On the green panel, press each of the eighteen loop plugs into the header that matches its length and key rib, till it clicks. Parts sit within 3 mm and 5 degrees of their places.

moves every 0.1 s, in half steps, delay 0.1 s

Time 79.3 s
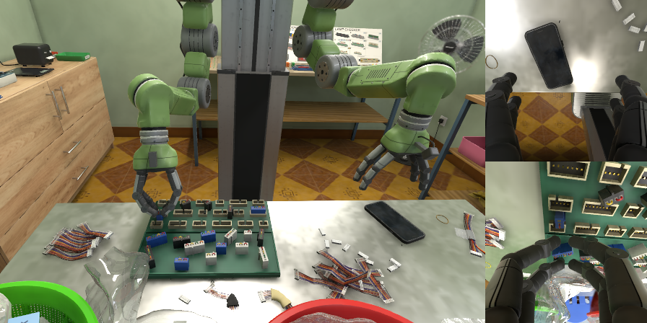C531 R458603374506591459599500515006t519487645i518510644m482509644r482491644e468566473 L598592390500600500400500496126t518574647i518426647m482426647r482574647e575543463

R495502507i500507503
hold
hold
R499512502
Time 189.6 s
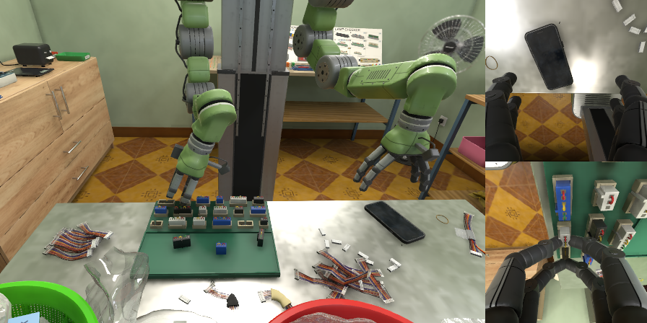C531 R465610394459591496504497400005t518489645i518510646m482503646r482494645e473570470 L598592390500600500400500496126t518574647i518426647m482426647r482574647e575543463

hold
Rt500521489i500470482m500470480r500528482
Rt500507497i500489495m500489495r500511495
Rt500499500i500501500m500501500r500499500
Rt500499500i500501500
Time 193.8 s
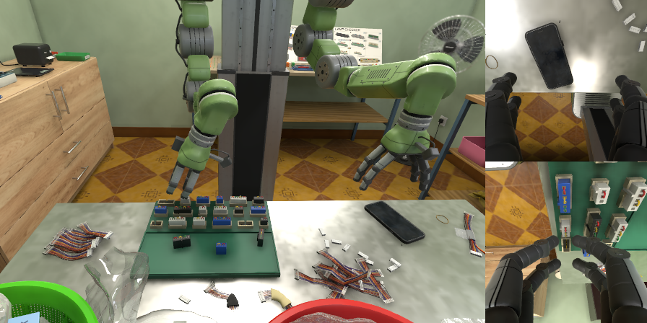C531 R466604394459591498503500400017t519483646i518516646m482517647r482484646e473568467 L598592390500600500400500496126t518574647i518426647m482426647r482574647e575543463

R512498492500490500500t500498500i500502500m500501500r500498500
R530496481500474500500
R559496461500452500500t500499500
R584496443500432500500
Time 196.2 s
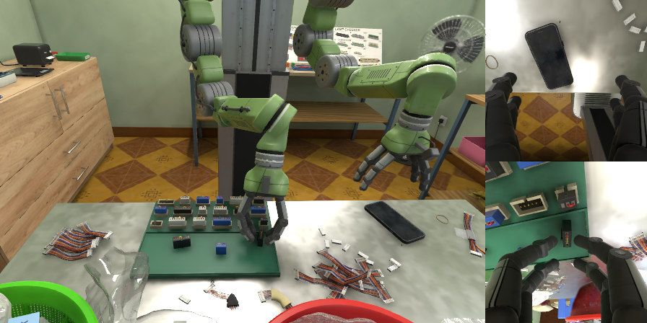C531 R517609360493591460598500482018t518483646i518517646m482517647r482483647e485564452 L598592390500600500400500496126t518574647i518426647m482426647r482574647e575543463

Rt500504500i500495500m500495500r500505500
Rt500504500i500495500m500495500r500505500
Rt500499500i500500499m500495500r500505500
Rt500499500m500494500r500505500
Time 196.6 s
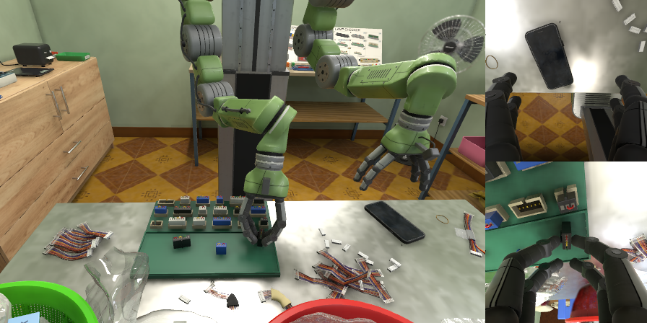C531 R517609360493591460598500482012t518486647i518514647m482511647r482489647e485564453 L598592390500600500400500496126t518574647i518426647m482426647r482574647e575543463

Rm500494500r500505500
Rt500502499i500499500m500498499r500501499
Rt500513495i500483494m500484492r500516492
Rt500523489i500469484m500471481r500529482
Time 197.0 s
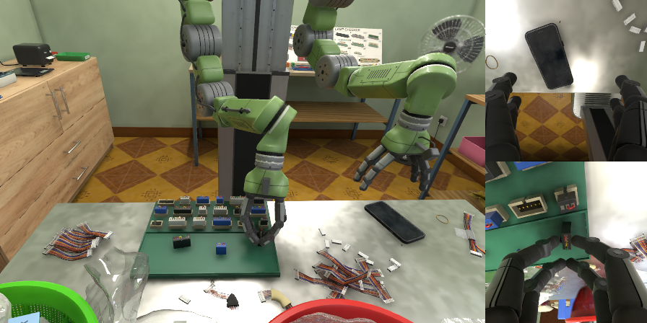C531 R517609360493591460598500482012t518486646i518514646m482506647r482493646e485564453 L598592390500600500400500496126t518574647i518426647m482426647r482574647e575543463

Rt500528484i500461475m500463472r500537473
R499496502m500464473r500536474
R499484502
R498470504
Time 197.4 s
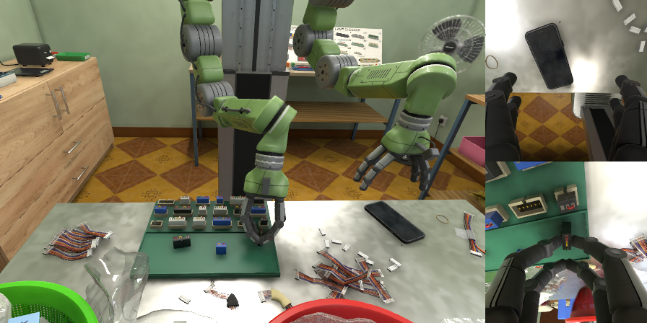C531 R517609360493591460598500483008t519488646i518512646m482504645r482495645e486564452 L598592390500600500400500496126t518574647i518426647m482426647r482574647e575543463

R495460507500510500500
R491458509500524500500
R486472516500548500500
R481490524500568500500
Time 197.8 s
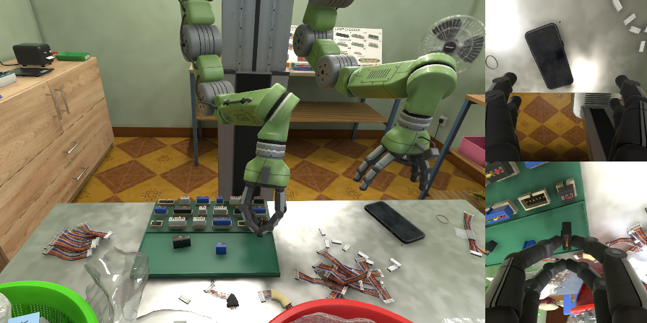C531 R516601361488591461596500471008t518488646i518512646m482504645r482495645e487563451 L598592390500600500400500496126t518574647i518426647m482426647r482574647e575543463

R478498530500578500500
R478498530500582500500
R477498531502582501500
R477502531502582501500
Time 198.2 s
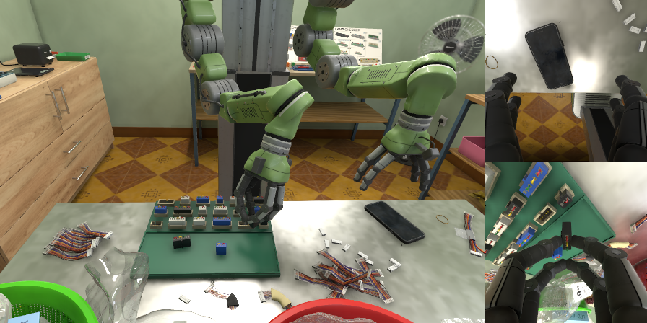C531 R511601367469591473566499425008t518488646i518512646m482504645r482495645e491560448 L598592390500600500400500496126t518574647i518426647m482426647r482574647e575543463

R479514532500582500500
R482526531500578500500
R485526524502560501500
R491516516500538500500
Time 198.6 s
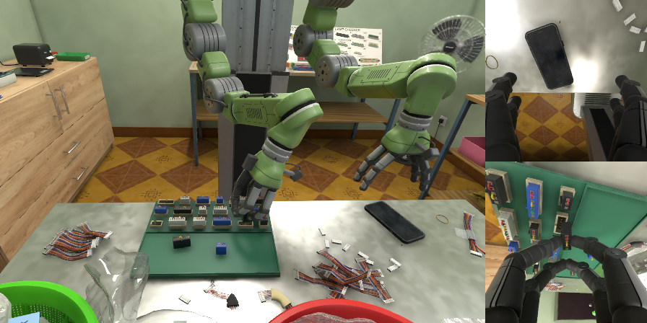C531 R507604374460591493515499401008t519488646i518512646m482504645r482495645e493558443 L598592390500600500400500496126t518574647i518426647m482426647r482574647e575543463

R494506508500518500500
hold
hold
R499500502
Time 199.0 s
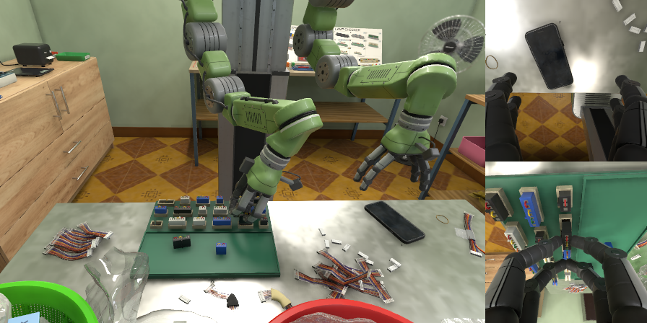C531 R506606375459591499503500400008t519488646i518512646m482504645r482495645e493558443 L598592390500600500400500496126t518574647i518426647m482426647r482574647e575543463

hold
hold
R499500502502500501500
R499504502503500503500
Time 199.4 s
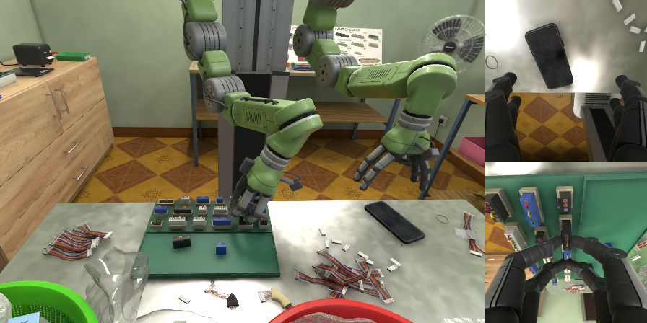C531 R506606375459591499503500400008t518488646i518512646m482504645r482495645e493557442 L598592390500600500400500496126t518574647i518426647m482426647r482574647e575543463

R499508502
R498512504
R497516503
R495520502
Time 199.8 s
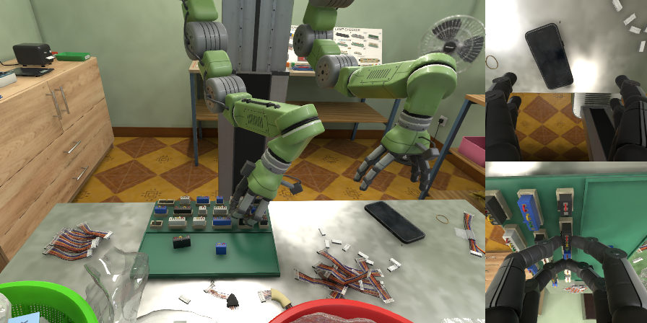C531 R506608375458591500503501400008t518489645i518512645m482504645r482495645e493557442 L598592390500600500400500496126t518574647i518426647m482426647r482574647e575543463

R492526503
R493530506500500500500
R493526506
R494518504
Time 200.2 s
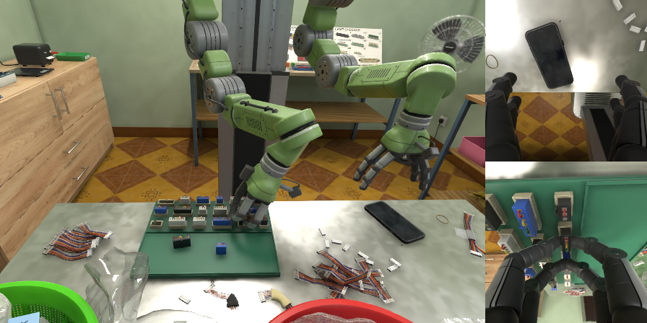C531 R506610375458591499503500400007t518488646i518511644m482504645r482495645e493558442 L598592391500600500400500496126t518574647i518426647m482426647r482574647e575543463

R496504505
R500492504
R500492504
hold
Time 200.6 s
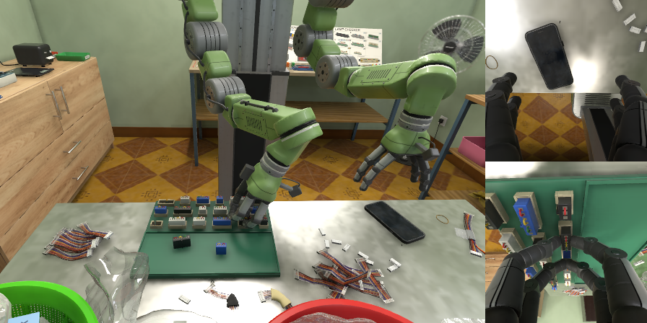C531 R506610375458591500503501400008t518488646i518511645m482504645r482495645e493558442 L598592390500600500400500496126t518574647i518426647m482426647r482574647e575543463

hold
hold
Rt500521489i500470483m500472481r500528482
Rt500507497i500489495m500489495r500510495
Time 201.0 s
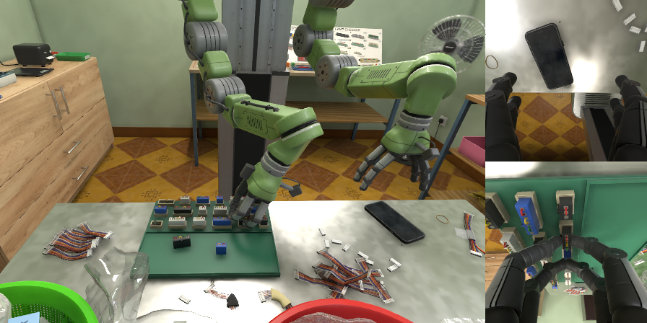C531 R506610376457590500503501400009t519488646i518513646m482505646r482495645e493558442 L598592390500600500400500496126t518574647i518426647m482426647r482574647e575543463

Rt500499500i500499500m500501500r500499500
R499496502t500498500i500501500
Rt500498500i500501500m500501500r500499500
Rt500498499i500501499m500501499r500499499
Rt500496500i500504500m500505500r500495500
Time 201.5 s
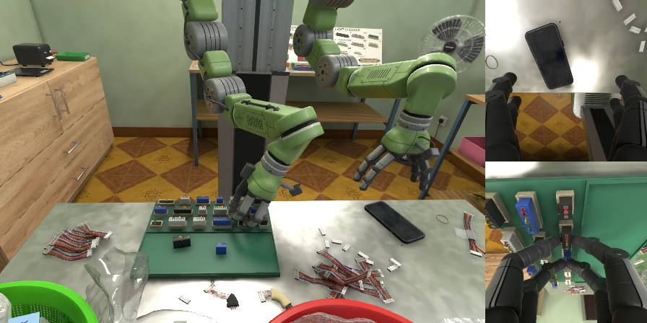C531 R506609376457590499503501400014t519485646i518515646m482507646r482492646e493558442 L598592390500600500400500496126t518574647i518426647m482426647r482574647e575543463

Ri500505500m500510500r500491500
Rt500498501i500503501m500510501r500491501
Rt500500501i500500501
R499496502i500499500
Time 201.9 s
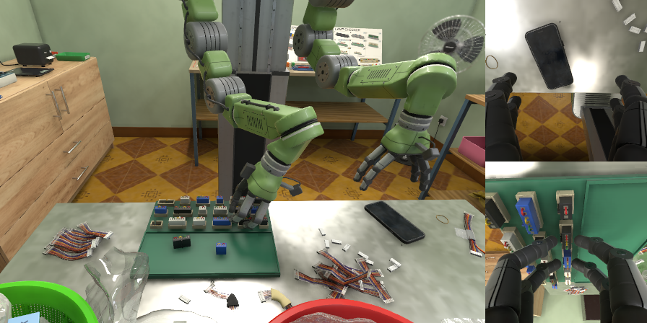C531 R506609375458591500503501400021t519482646i518519647m482517646r482483646e493558442 L598592390500600500400500496126t518574647i518426647m482426647r482574647e575543463

R499488502
R495480496t500501500i500498500m500499500r500501500
R472474464i500499500m500499500
R449474427499500497500
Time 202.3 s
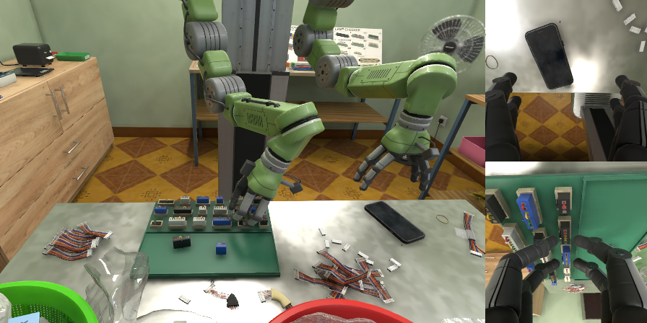C531 R504606373457590499503501400018t519483647i518517647m482517646r482483646e493556440 L598592390500600500400500496126t518574647i518426647m482426647r482574647e575543463

R439482405
R442496409497500497500
R462500444r500499500
R484498482
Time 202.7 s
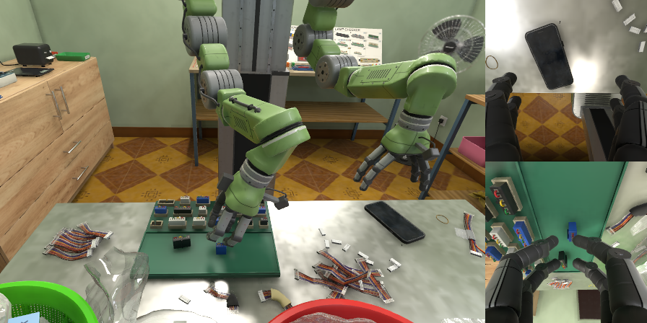C531 R493604355459591500502501400018t519483647i518517647m482517646r482484646e491549428 L598592390500600500400500496126t518574647i518426647m482426647r482574647e575543463

R497496501498498499500
hold
R499500502
R499514502
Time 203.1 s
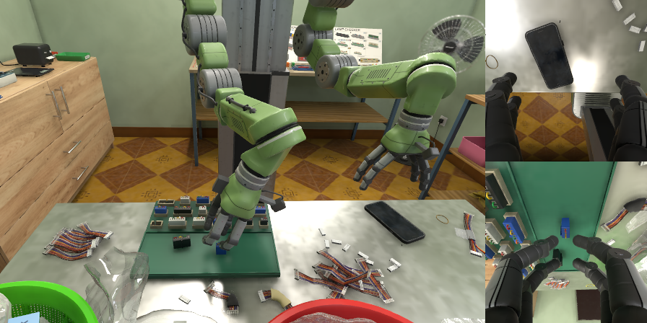C531 R493604355459591499503500400018t519483647i518517647m482517646r482483646e491549428 L598592391500600500400500496126t518574647i518426647m482426647r482574647e575543463

R499524502
R499524502500498500500
R498516504t500503500i500497500m500498500r500502500
Rt500505500i500495500m500495500r500504500
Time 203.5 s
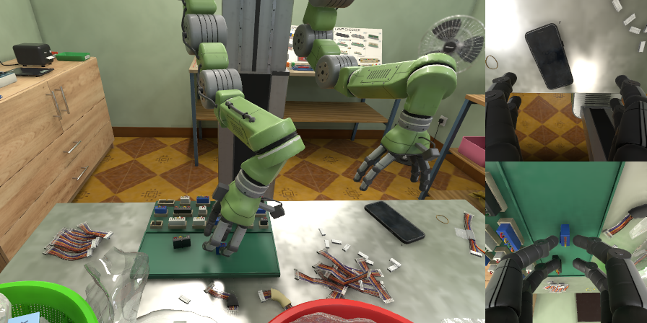C531 R493609355459591499504500400017t519484647i518516647m482516646r482483646e491549428 L598592390500600500400500496126t518574647i518426647m482426647r482574647e575543463

Rt500505500i500495500
R499498502t500505500i500495500m500495500r500504500
Rt500501500i500499500m500495500r500504500
Rm500495500r500504500
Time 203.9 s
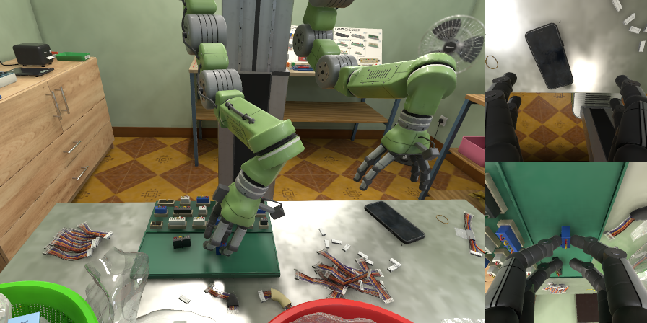C531 R493609355459591498504500400010t519488647i518513647m482510647r482488646e491550428 L598592390500600500400500496126t518574647i518426647m482426647r482574647e575543463

Rt500500499m500495500r500504500
Rm500495500r500504500
Rr500504501
Rr500504500
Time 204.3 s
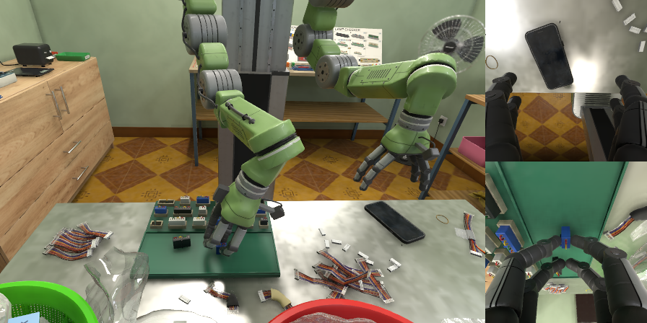C531 R493609355459591498504500400010t519487647i518513647m482506647r482492647e491550428 L598592390500600500400500496126t518574647i518426647m482426647r482574647e575543463

Rt500506498i500491496m500492496r500508496
Rt500516493i500475488m500476486r500522487
Rt500525486i500464477m500464474r500534476
Rt500527484i500462475m500462472r500536474
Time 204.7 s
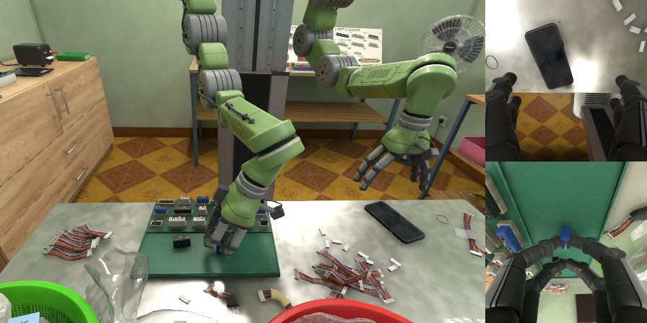C531 R493609355459591498504500400006t519489646i518510646m482504646r482494646e491550428 L598592390500600500400500496126t518574647i518426647m482426647r482574647e575543463

R499496502t500528484
R499484502t500527484
R497470503
R485460509
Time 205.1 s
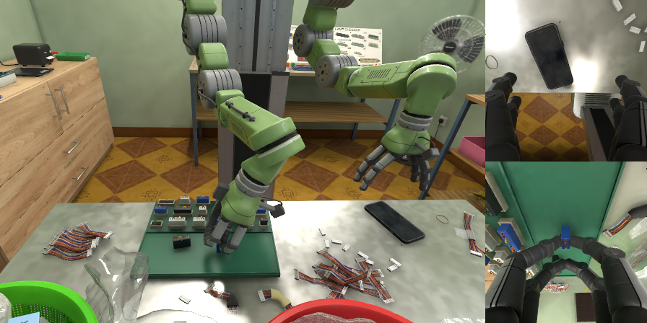C531 R493606355459591498504500400005t519489646i518511646m482503646r482494645e491550428 L598592390500600500400500496126t518574647i518426647m482426647r482574647e575543463

R466460518
R436472531
R411488543
R396500552502502501500
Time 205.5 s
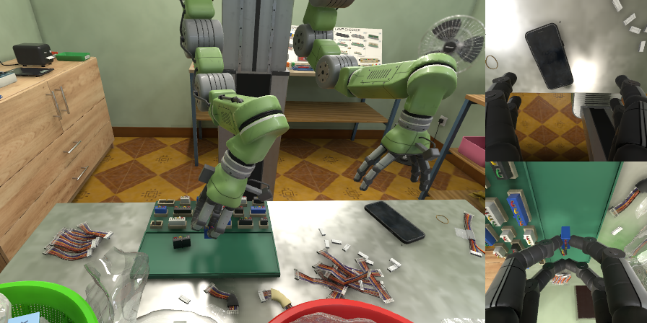C531 R482600360460592498504499400005t519489646i518511646m482503646r482494645e484555435 L598592390500600500400500496126t518574647i518426647m482426647r482574647e575543463

R394502551
R394500551
R400502548
R424516538
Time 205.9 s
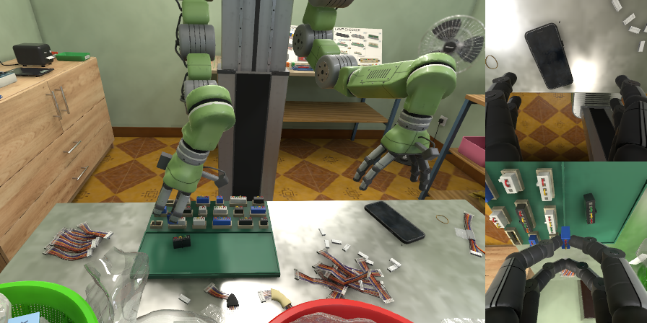C531 R460600370460592498504499400005t519489646i518511646m482503646r482494645e475562446 L598592390500600500400500496126t518574647i518426647m482426647r482574647e575543463

R452528525
R477526512
R494518504
hold
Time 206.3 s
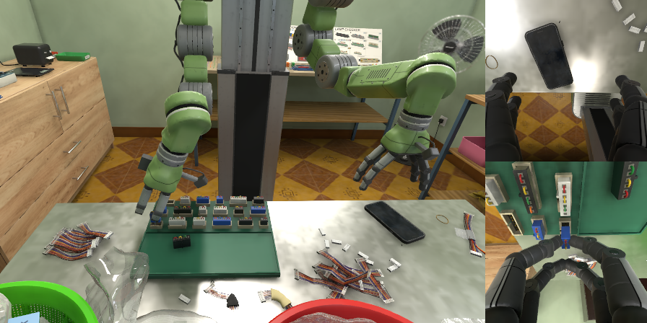C531 R454606373460591499504500400005t519489646i518511646m482503646r482494645e472564449 L598592390500600500400500496126t518574647i518426647m482426647r482574647e575543463

R499502502
hold
hold
R501500503498500504500
R501502503499498506500
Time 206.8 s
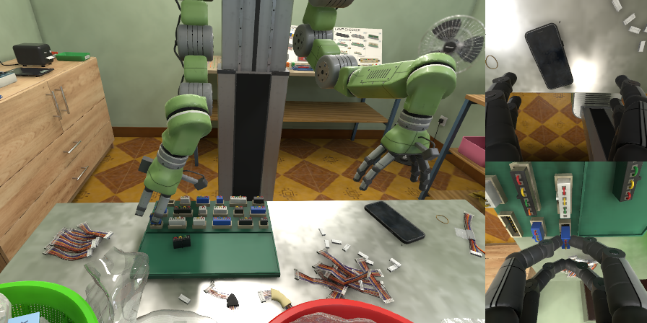C531 R454606373459591499504500400005t519489646i518511646m482503646r482494645e472564450 L598592390500600500400500496126t518574647i518426647m482426647r482574647e575543463

R501506503
R499510502
R497516503
R494522504
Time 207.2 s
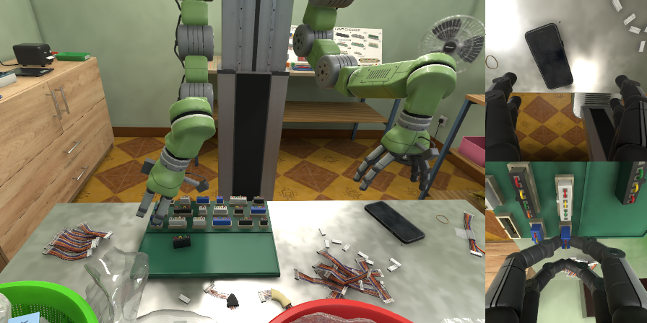C531 R454607373457590498505500400005t519490646i518511646m482503646r482494645e473565450 L598592390500600500400500496126t518574647i518426647m482426647r482574647e575543463

R492526503
R491530505
R491528505
hold
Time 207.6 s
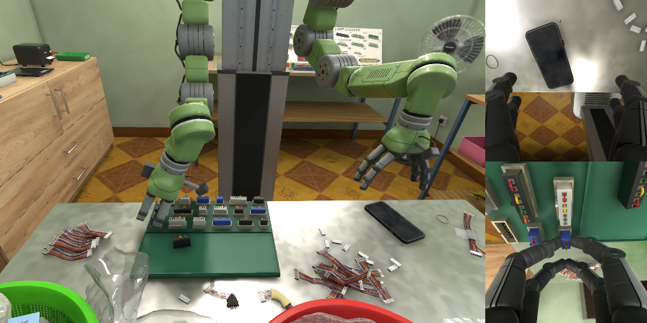C531 R454610373457590497505499400005t518490645i518511645m482503646r482494645e473565450 L598592391500600500400500496126t518574647i518426647m482426647r482574647e575543463

R497506503
R501494503
R501492503
hold
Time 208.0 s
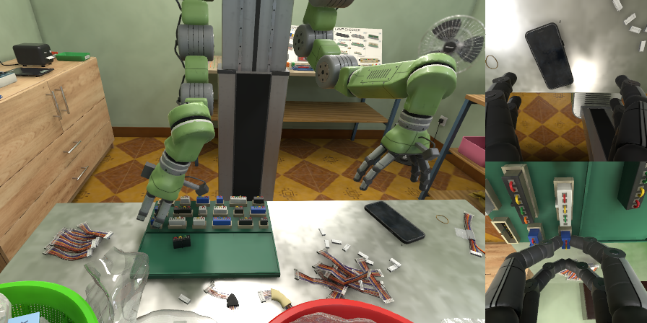C531 R454609373457590498505500400005t519490645i518511646m482503646r482494645e473565450 L598592390500600500400500496126t518574647i518426647m482426647r482574647e575543463

hold
R501494503
Rt500520490i500470483m500471481r500528482
Rt500507497i500489495m500489495r500511495
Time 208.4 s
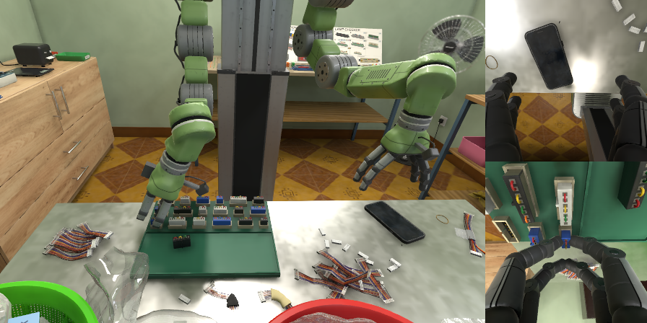C531 R454609373457590498505500400006t519489645i518511646m482503646r482494646e473565451 L598592390500600500400500496126t518574647i518426647m482426647r482574647e575543463

Rt500499500i500501500m500501500r500499500
Ri500501500
Rt500499500i500501500m500501500r500499500
Rt500499499i500501499m500501499r500499499
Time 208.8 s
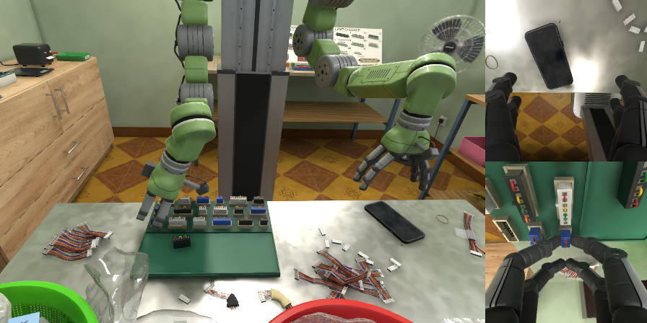C531 R454609373457590498505500400011t519487646i518513647m482506647r482492646e473565450 L598592390500600500400500496126t518574647i518426647m482426647r482574647e575543463

Rt500496500i500504500m500505500r500495500
Rt500495500i500504500m500510500r500493500
Ri500502501r500493501
Rt500500501i500501500m500506500
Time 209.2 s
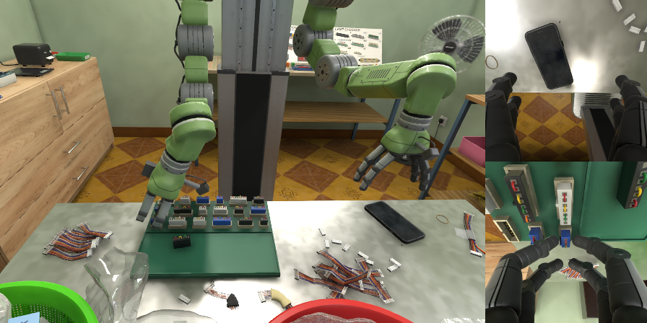C531 R454609373457590498505500400019t519482646i518517647m482514646r482485646e473565450 L598592390500600500400500496126t518574647i518426647m482426647r482574647e575543463

R499498502
R499490502
R505480498500498500500t500499500i500501500m500502500r500498500
R532474473501490498500
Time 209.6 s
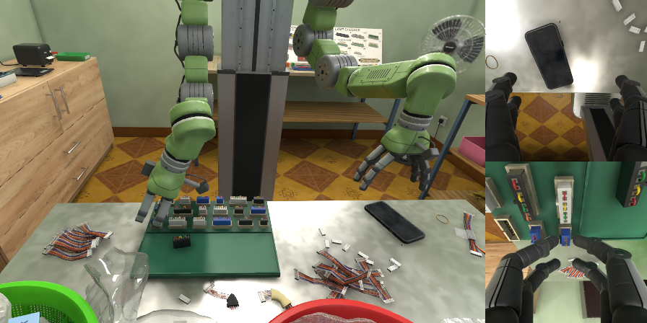C531 R454607373457590498505500400018t519483647i518517646m482517646r482483647e473565450 L598592390500600500400500496126t518574647i518426647m482426647r482574647e575543463

R559476445501480498500
R575486430500474496500
R573496434500474496500
R549500458499484497500
